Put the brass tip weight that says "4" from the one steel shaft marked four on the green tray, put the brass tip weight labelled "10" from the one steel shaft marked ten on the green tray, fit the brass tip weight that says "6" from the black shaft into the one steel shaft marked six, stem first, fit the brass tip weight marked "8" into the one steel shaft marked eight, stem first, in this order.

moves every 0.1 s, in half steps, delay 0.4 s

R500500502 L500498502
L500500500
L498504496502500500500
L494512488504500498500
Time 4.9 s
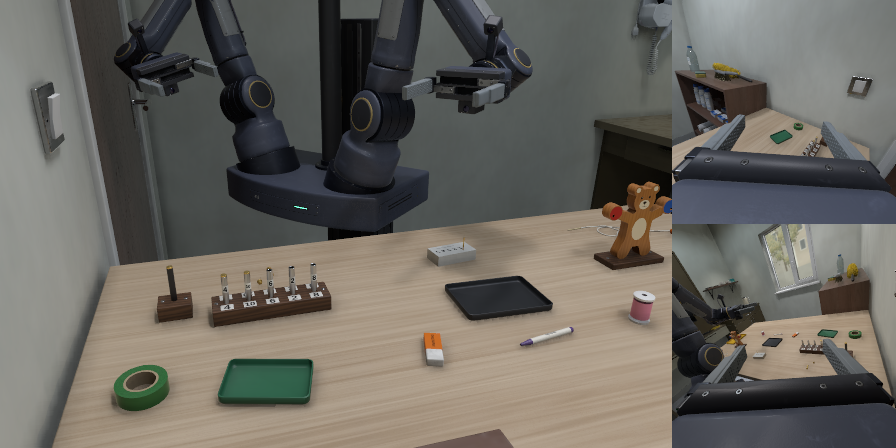C523 R431531505569510429428522434110e417473599 L541531444435507424424500565110e541469525

L490520480508500498500
L484528472512500496500
L478536466516500494500
L470544460518500494500
L464550456520498492500
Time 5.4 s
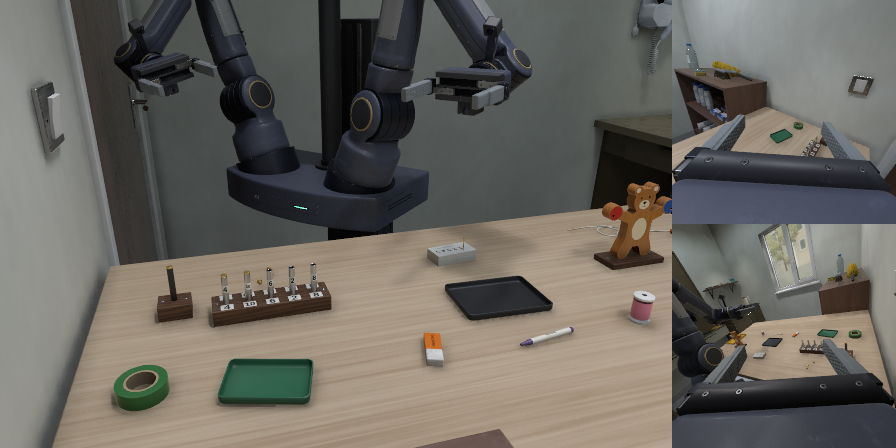C523 R431531505569510429428522434110e417473599 L540532443435508424424500565110e541469524

L458554454522498490500
L452558452522498488500
L444558454522498488500
L438558458524498486500
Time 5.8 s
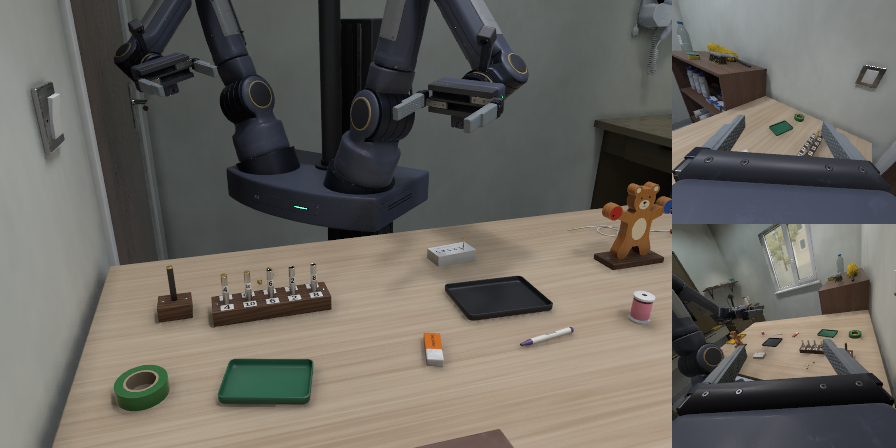C523 R431531505569510428428522434110e417473599 L534541435435520426424495565110e545470520

L430558464524498484500
L426556470522496484500
L420550476522496482500
L416546484522496480500e512514460
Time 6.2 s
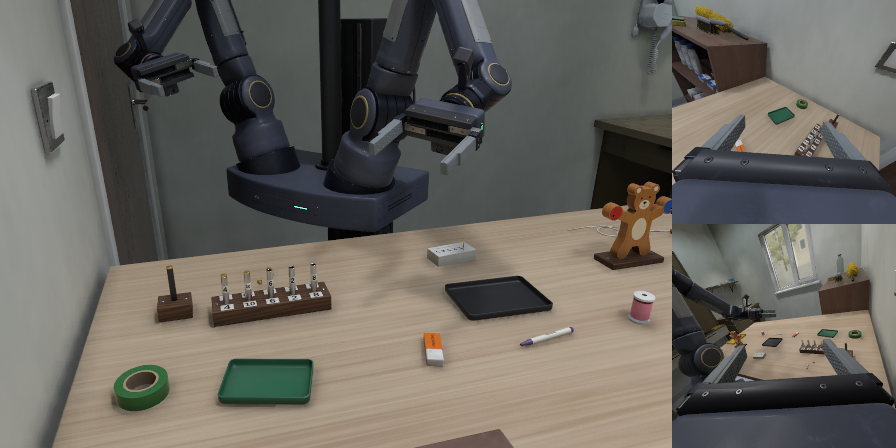C523 R431531505569510428428522434110e417473599 L525552425438534429423491563110e548472515

L414538494520494480500e512516458
L424532500518492482500e510518456
L426528504516492482500e504520452
L438526504516490484500e502524448
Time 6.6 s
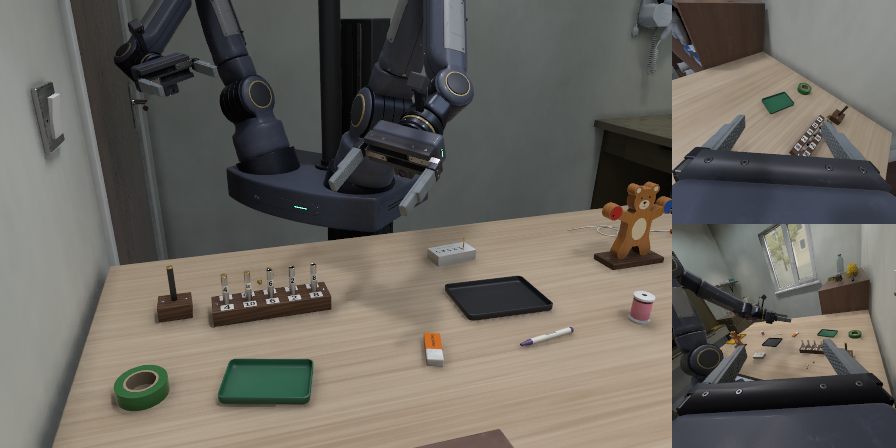C523 R431531505569510428428522434110e417473599 L508565418445555437421490560110e552475505

L444524510518488484500e500524448
L448522520520488484500e496526448
L452518526518490486500e494526452
L458514532518492486500e494524454
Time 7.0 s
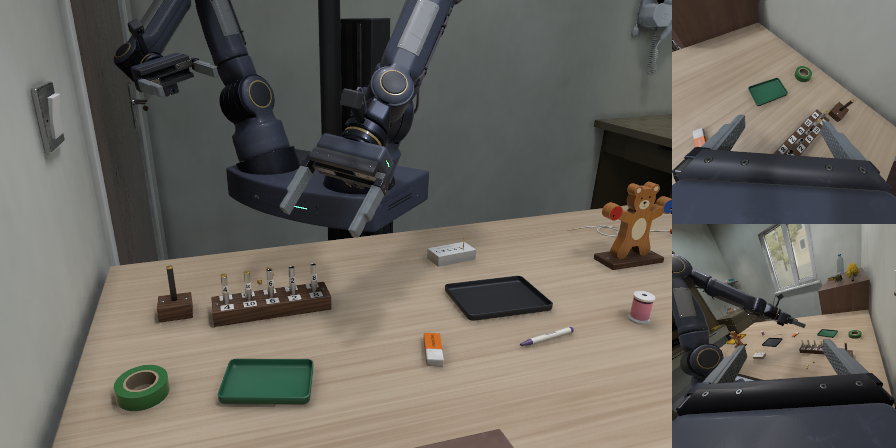C523 R431531505569510428428522434110e417473599 L493571417455568441417492555110e553478498

R502498502 L464510536518492486500e492522458
L468506538518494486500e490522462
L472504538516496488500e490520468
L478502536514498490500e492518472
